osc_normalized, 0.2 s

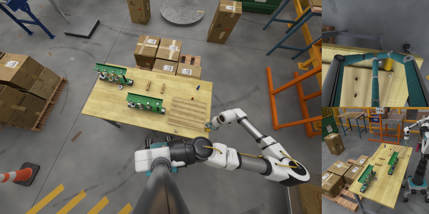R 198 -469 17, 0 0 -100, -73 68 0, 10, tips 0 -11 199, 10 5 199, -10 6 199. Base. Camera 40 -19 1040, 36 -4 -93, -13 -99 -1

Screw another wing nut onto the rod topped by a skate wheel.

[0.002, -0.001, 0.006, 0.000, 0.000, 0.000, 1.00, 0.000, 0.000, 0.000, -0.008, -0.005, -0.006, 0.006, -0.001, 0.000, 0.000, 0.000, 0.000]
